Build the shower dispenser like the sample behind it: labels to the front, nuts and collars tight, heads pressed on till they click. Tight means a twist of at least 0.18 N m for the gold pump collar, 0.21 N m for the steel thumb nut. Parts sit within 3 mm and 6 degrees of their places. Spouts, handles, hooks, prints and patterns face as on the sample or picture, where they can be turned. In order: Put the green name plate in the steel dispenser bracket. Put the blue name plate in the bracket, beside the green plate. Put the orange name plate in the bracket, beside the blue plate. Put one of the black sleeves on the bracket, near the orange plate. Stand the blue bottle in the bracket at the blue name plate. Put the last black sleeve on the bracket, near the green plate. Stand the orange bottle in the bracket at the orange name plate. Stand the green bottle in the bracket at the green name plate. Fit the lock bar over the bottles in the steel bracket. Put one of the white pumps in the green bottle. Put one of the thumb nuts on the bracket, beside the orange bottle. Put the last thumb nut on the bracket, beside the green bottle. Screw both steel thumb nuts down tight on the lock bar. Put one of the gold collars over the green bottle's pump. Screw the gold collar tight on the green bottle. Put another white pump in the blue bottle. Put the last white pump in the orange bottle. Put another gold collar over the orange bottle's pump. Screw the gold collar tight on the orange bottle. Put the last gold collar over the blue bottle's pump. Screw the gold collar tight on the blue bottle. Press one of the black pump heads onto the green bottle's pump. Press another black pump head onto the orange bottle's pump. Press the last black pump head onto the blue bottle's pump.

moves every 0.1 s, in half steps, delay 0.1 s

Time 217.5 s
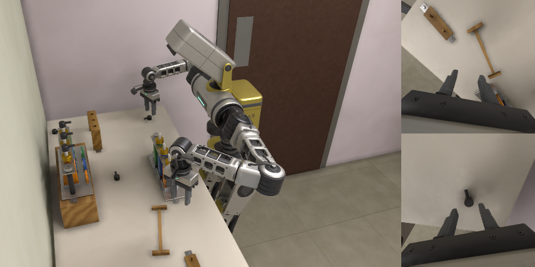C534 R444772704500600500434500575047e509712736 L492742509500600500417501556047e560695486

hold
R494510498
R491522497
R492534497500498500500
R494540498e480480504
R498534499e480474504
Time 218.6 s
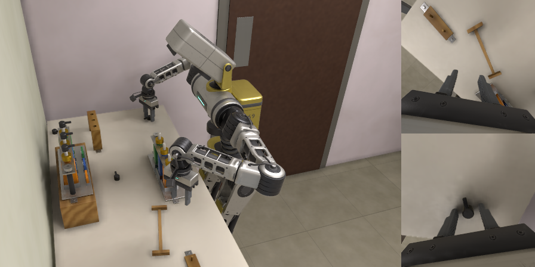C534 R443781704500600500433500575047e504707737 L492742509500600500417501556047e560695486

hold
hold
hold
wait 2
R501476498500498500500
R501452490500494500500
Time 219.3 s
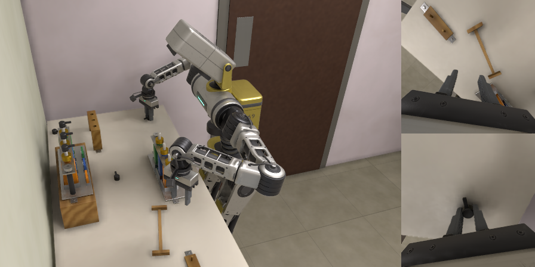C534 R443781704500600500433500574023e504707737 L492742509500600500417501556047e560695486

R502436465500474500500
R502432439501452498500
R502442420501438498500e451488500
R504454410500432500500e434486494
R503460408500430500500e421480489
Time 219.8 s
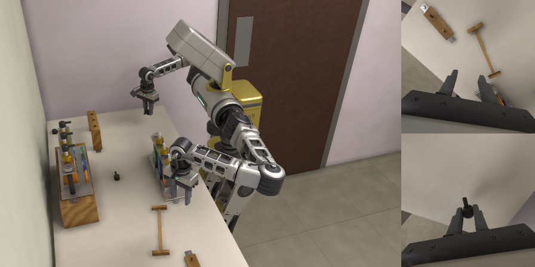C534 R443765690500600500411500545023e495704737 L492742509500600499417501556047e560695486

R503460408498428499500
R504460408498428499500
R504460408500428500500
R506460409500430500500
R510460410499430497500
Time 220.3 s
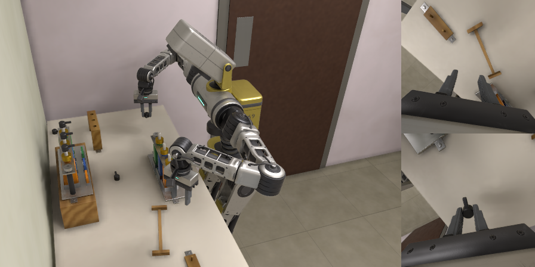C534 R444754665500600501402500479023e470694729 L492742509500600499417501556047e560695486

R516460412499428497500e415448441
R520460414498428499500e423444431
R523460415498430499500
R527460416498430499500
R531460418498430499500
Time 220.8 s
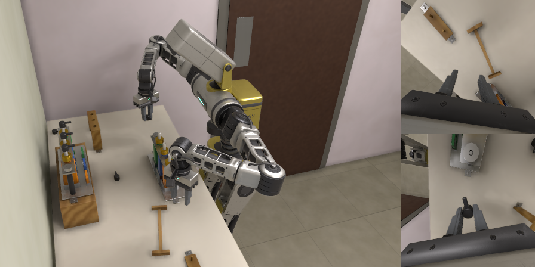C534 R449743641500600501436501423023e450680711 L492742509501600499417501556047e560695486

R533460418500428500500
R533460418500428500500e458456407
R533460418500430500500e467460406
R533460418498430499500e475466407
R532464420499432497500
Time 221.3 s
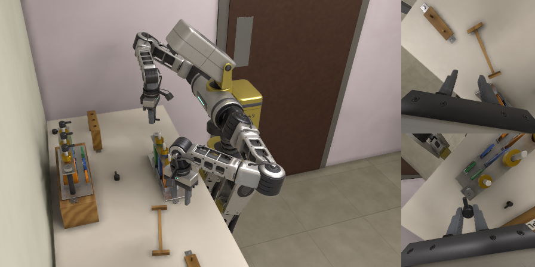C534 R458732619500600501498501400023e439670686 L492742509501600499417501556047e560695486

R524484438498446499500
R516506461500466500500
R506510483500484500500
hold
R500500500
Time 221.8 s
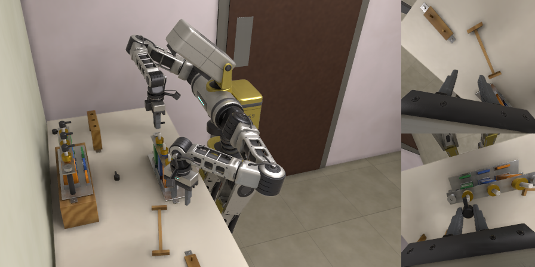C534 R463730607500600501533501406023e436669674 L492742509500600500417501556047e560695486

hold
R502502501
R507518505498498499500
R513534506
R511538504
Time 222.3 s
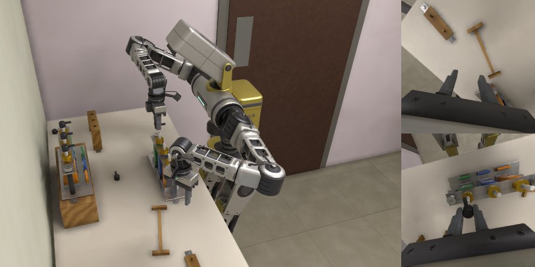C534 R464733608500600500533500406023e436671674 L492742509500600500417501556047e560695486

R506534502
R502530501
R500524500e499502496
R500524500e498504493
R500526500
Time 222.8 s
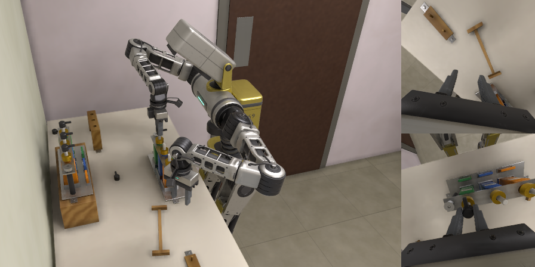C534 R465739608500600500533500406023e435672673 L492742509500600499417501556047e560695486

R500526500
hold
R500510500
R500504500
R500498500
R500492500
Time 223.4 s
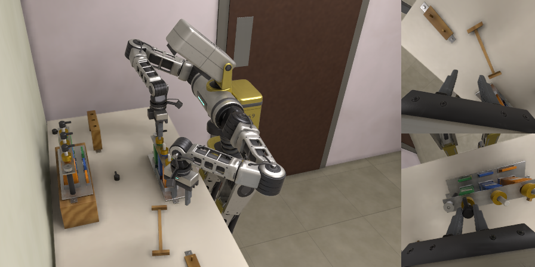C534 R465740608500600500533500406023e435673673 L492742509500600500417501556047e560695486

R500490500
hold
hold
R500500500
R500502500500500500513
R500504500
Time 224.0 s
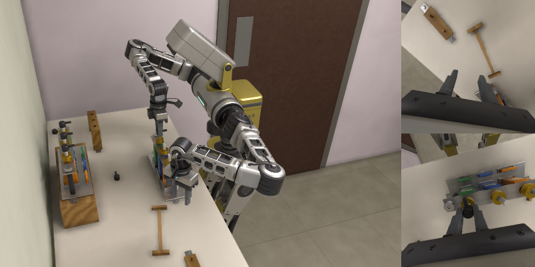C534 R465740608500600500533500406031e435673673 L492742509500600500417501556047e560695486

hold
hold
R500496500 L499498502500498500500
R500480500 L490488511500496500500
R499460504 L476480526500492500500
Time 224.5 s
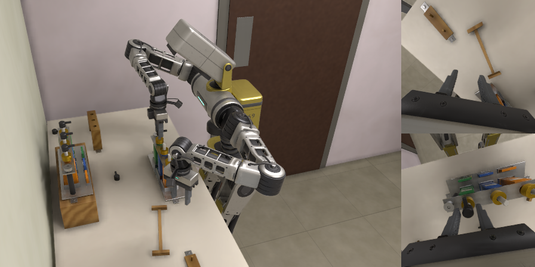C534 R465738608500600500534500406036e435672673 L492741510501600500416501555047e558694486

R491442520500506500500 L452490547500482500500
R481438542500512500500 L432506567500474500500
R468464567500518500500e526498590 L424514577500472500500
R460500584500522500500e531520606 L424514579499472502500
R458518591501526498500e536538610 L424512579501472503500
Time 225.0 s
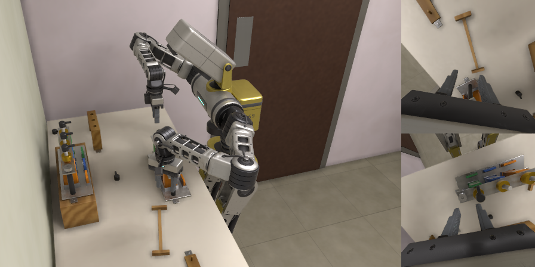C534 R459728621500600499522499402036e441671692 L475741527500600499407501536047e533687485

R457520593501526498500e545542607 L422512577502472501500
R458520591502526501500 L422514577502470501500
R458520591502524501500 L424514577499470502500e395484546
R458520591502524501500 L424514577499472502500e401486554
R458520591502526501500 L424512577502472501500e407496559
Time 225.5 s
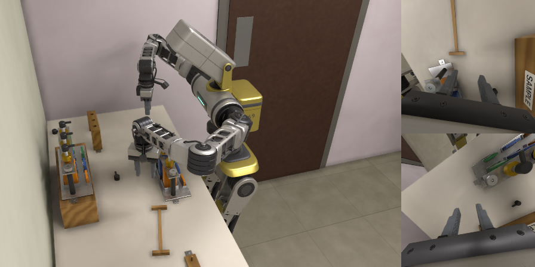C534 R447734646501600500498500400036e456684718 L454745548500600499400500510047e503683496

R458520591500526500500 L424514577502472501500e414500563
R460520585500524500500 L422514577499472502500
R469526563501518503500 L422514577499472502500
R481532536501510503500 L424514577502472501500
R494522513502504501500 L425512576502472501500
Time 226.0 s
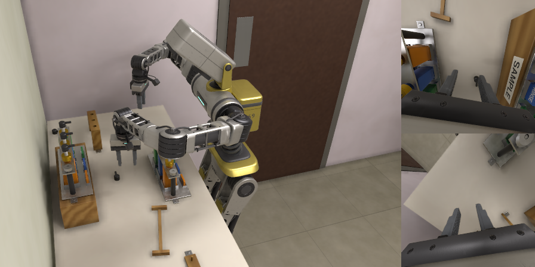C534 R438740665500600499480499402036e470693729 L433749569500600500401500483047e481684516

L428514572499472502500e448508588
L446522553499480502500
R500498500 L466528531499488502500
L483522511
hold
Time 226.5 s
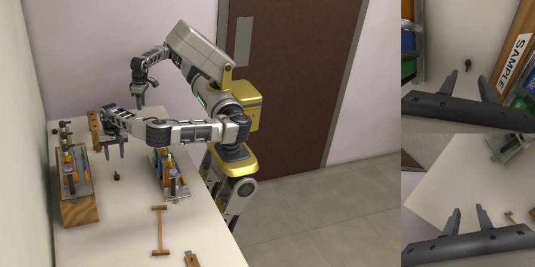C534 R438741665500600500479500402036e471693729 L421754582500600500405500467047e472688532

hold
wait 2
R500502500
R500510500e500508500 L500510500e501510498
R500526500e500524500 L500526500e501524498
R500542500e502536501 L500542500e501538498
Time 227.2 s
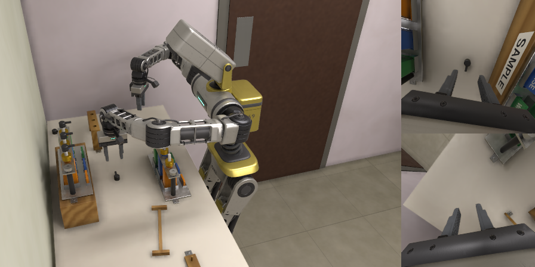C534 R438743665500600500479500402036e471696730 L421756581499600500405499468047e472691532

R500546500e502538501 L500546500e501542498
R500538500e502536501 L500540500e500538500
R500536500e500536500 L500536500e500536500
R500536500e500536500 L500534500e501534498
R500534500e500534500 L500532500e501532498
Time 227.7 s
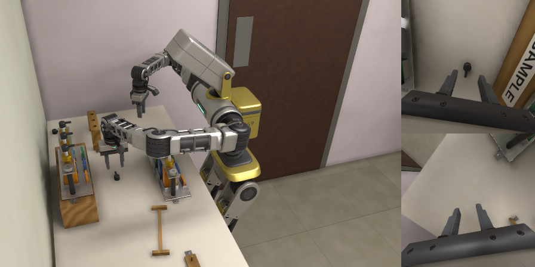C534 R438754665500600500479500402036e471706730 L421767581500600500405499468047e472701532

R500524500e500530500 L500524500e502528501
Re500520500 Le503516499
hold
hold
hold
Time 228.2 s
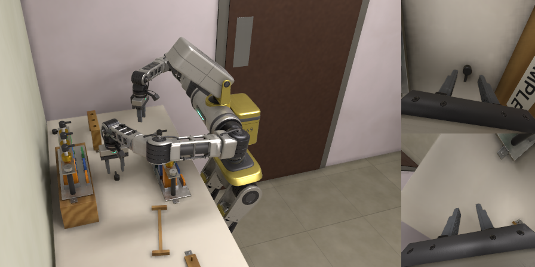C534 R438758665500600500479500402036e471710730 L421771581500600500405499468047e472705532

hold
L502514501500496500500
L504528501501494498500
L502538501
L500542500
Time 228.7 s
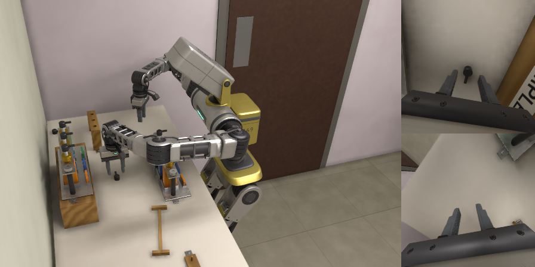C534 R438758665500600500479500402036e471710730 L421775581500600500406500465047e472708532

L502536501
L502524501
L500512500
hold
L500500500500498500500
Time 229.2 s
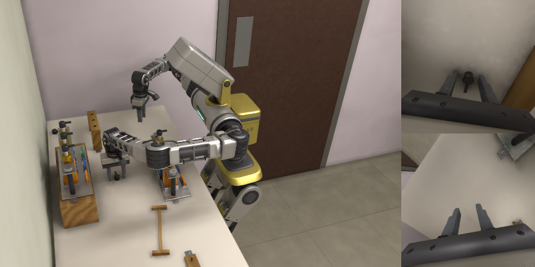C534 R438758665500600500479500402036e471710730 L422782582500600500406500465047e471711532

L500500500500498500465
hold
hold
hold
hold
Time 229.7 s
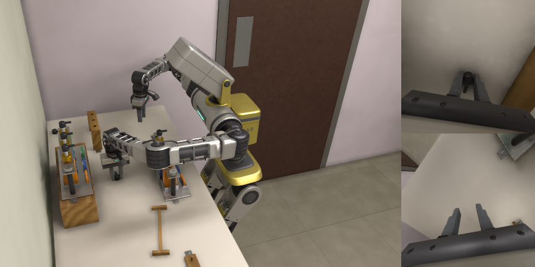C534 R438758665500600500479500402036e471710730 L421782582500600500407500464023e471711532

hold
R498478499500502500500 L502476501500502500500
R490454499499508502500 L509448499500506500500
R465438498497524508500 L530426493500522500500e516452474
R441436500498544512510 L552418491500540500500e525446460
R423456501495558513500 L572420487500556500500e532452450
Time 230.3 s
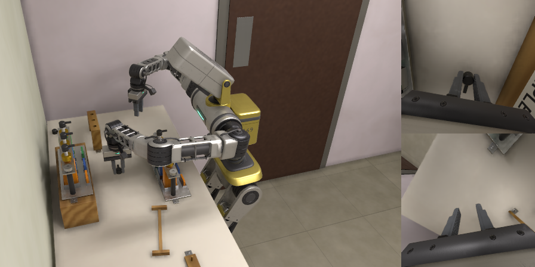C534 R431746665495600499462498407036e468707728 L428768580500600500402500480023e475702527

R413482499493564514500 L583428487500566500500e538460445
R411498499490564516500 L588434484501568498500e541462449
R411502499490564518500 L588434484501570498500
R411506499488564517500 L590432485499570497500
R411506499486564516500 L590432485498570499500
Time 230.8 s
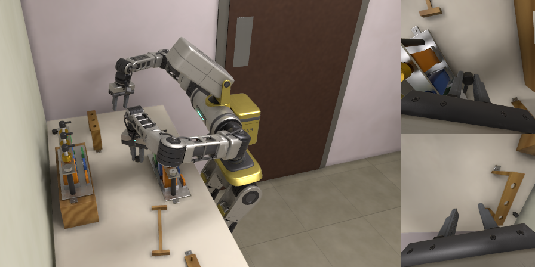C534 R408744665481598497418482445046e461704723 L451749576500600500409500541023e486693513

R413506499484562516500e479488482 L588434484500570500500
R413506499482562515500 L588434484501570498500
R413504499480560516500 L588432484499568497500
R415506500478560516500 L586438485499566497500
R415504500476558515500 L567462490499554497500e529486483
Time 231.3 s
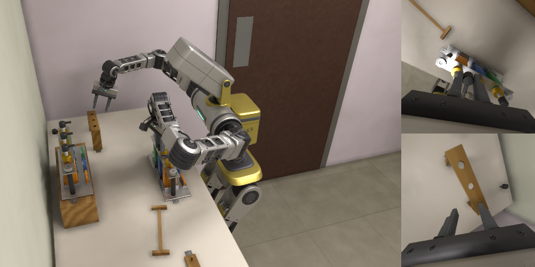C534 R385745665466594496406466502046e455703717 L474731572499600500451500587023e496687505

R416504498476558515500 L545490492501536498500e519496488
R416504498474556514500 L522502497501518498500
R418504499472554514500
R418504499469554515500
R418504499469554515500
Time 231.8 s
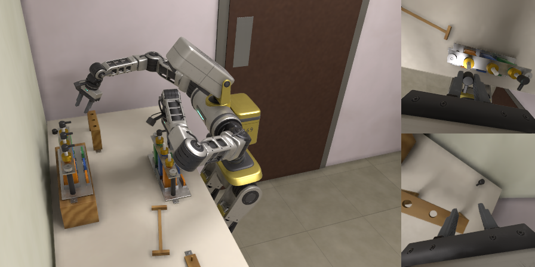C534 R363746665452588494426464557046e447703710 L480730571500600500466500594023e499687503

R420504500468552512500
R420504500466550513500
R420510500466548513500e474506459
R422518500466546513500
R424534499466544512500
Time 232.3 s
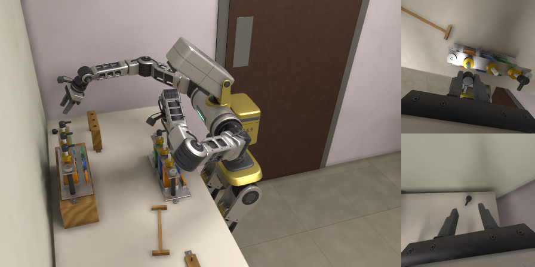C534 R341748665440580493465481592046e440705699 L480730571500600500466500594023e499687503

R430554499467540510500
R448572499473530510500
R466580499483520507500
R483574500490510503500
R494558500
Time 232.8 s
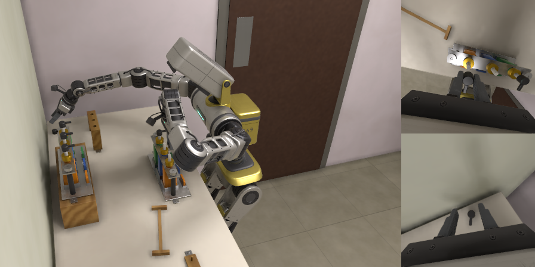C534 R329765664434575492489500599046e434716688 L480730571500600500466500594023e499687503

R500532500
R500510500
hold
hold
R500512500500502500500 L494518498
R498526499 L489534496
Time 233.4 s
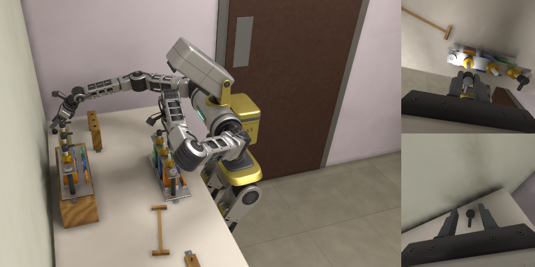C534 R329770665434574492489501599046e434718687 L480730571500600500466500594023e499688503

R498540499500502500500 L491540497
R498542499 L496536499
R499536502 L499530497499500502500
R500524500502500501466 L498524499
R500512500 L500524500
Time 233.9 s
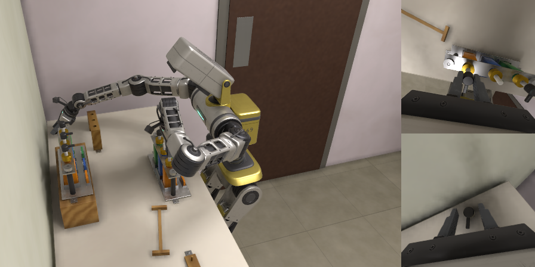C534 R329779665434574493490501600045e434723684 L478739571499600500466500594023e498692502

L502526501
L502526501
hold
L502512501
L502504501
L502498501
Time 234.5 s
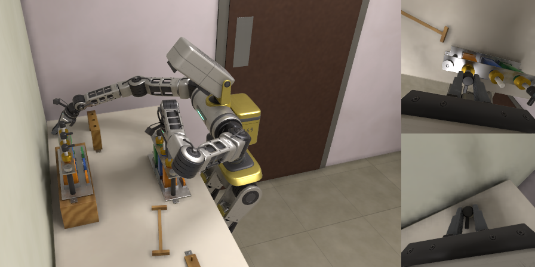C534 R329780664433574494490500600022e434723684 L478741571499600500466500594023e497693502

L500492500
hold
L500494500
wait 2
L500500500
L500504500500500500513
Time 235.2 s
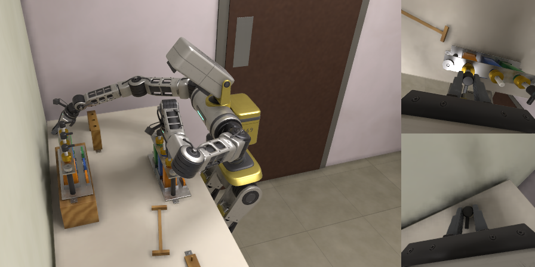C534 R329780664433574494490500600022e434723684 L478740571499600500466500594023e497693502

hold
R500504500
hold
R500500500 L500498500
R503480499 L500480500
R508456494 L501458498e509474503
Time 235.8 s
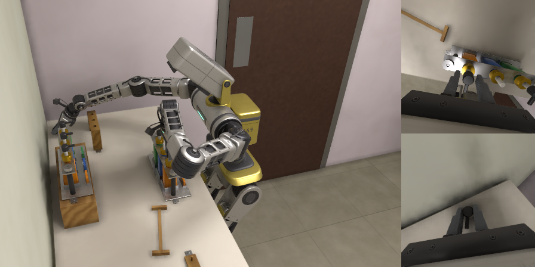C534 R329779664433574494490500600022e434722685 L479740571500600500466500594036e498693502

R529438476500496500500 L505440480500494500500e529470491
R553436457501492498500 L511436457500486500500
R570446444501490498500 L518464430500478500500
R579460437499490497500 L521500410500472500500
R582468433499490497500 L522518400500468500500
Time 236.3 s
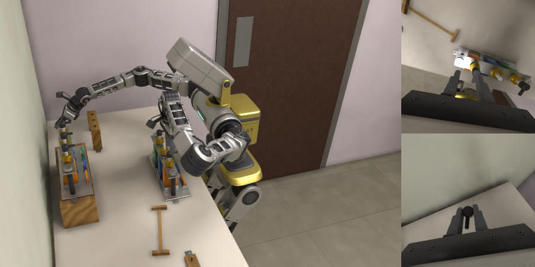C534 R341765655434575491485499599022e439712698 L481728560499600500455500589036e512691493

R583468432501488498500e516474527 L524520400500468500500e603540453
R582466433501488498500e512474519 L523520402500470500500e604538464
R582468433499488497500e510480514 L523520402498470499500
R581468431499488497500 L523520402499468497500
R583468432501488498500 L523520402500468500500
